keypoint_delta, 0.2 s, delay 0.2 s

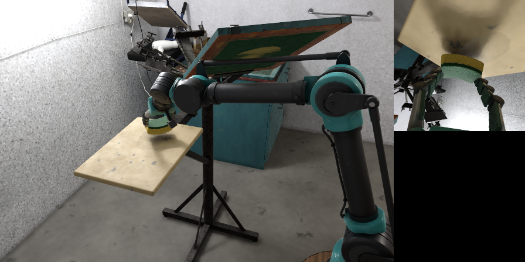R -160 600 1126, -21 77 61, -95 0 -33, 77. Camera 667, -1 50 87, 100 2 0

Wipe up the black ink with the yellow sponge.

R545498482441499501476499454
